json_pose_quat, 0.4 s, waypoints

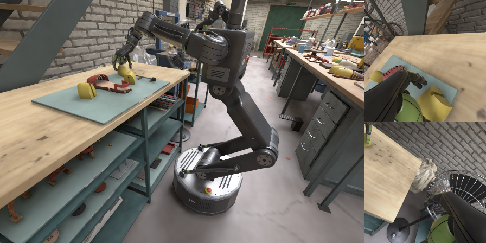R 319 -325 1079, 0 0 -100, 100 -1 0, 83, tips 15 -2 125, 24 96 125, 6 97 125, -10 40 66, -22 39 60. L 635 131 906, -1 0 -100, -35 -94 0, 83, tips 15 2 125, 24 -96 126, 6 -96 125, -10 -40 66, -21 -39 60. Base. Camera -195 897 1178, 38 -77 -52, -87 -48 7
{"right": {"position": [0.319, -0.325, 1.079], "rotation": [0.003, 0.711, 0.703, 0.000], "gripper": 0.083, "thumb": [0.015, -0.002, 0.125], "index": [0.024, 0.096, 0.125], "middle": [0.006, 0.097, 0.125], "ring": [-0.010, 0.040, 0.066], "little": [-0.022, 0.039, 0.060]}, "left": {"position": [0.635, 0.131, 0.906], "rotation": [0.001, 0.984, -0.176, -0.003], "gripper": 0.083, "thumb": [0.015, 0.002, 0.125], "index": [0.024, -0.096, 0.126], "middle": [0.006, -0.096, 0.125], "ring": [-0.010, -0.040, 0.066], "little": [-0.021, -0.039, 0.060]}, "base": [0.000, 0.000, 0.000]}

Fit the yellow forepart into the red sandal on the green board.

{"right": {"gripper": 0.084, "ring": [-0.010, 0.040, 0.067], "little": [-0.021, 0.039, 0.060]}, "left": {"position": [0.635, 0.131, 0.880], "rotation": [-0.002, 0.984, -0.177, -0.003], "gripper": 0.074, "thumb": [0.015, -0.002, 0.125], "index": [0.024, -0.092, 0.126], "middle": [0.006, -0.091, 0.125], "ring": [-0.010, -0.040, 0.067], "little": [-0.020, -0.039, 0.060]}}
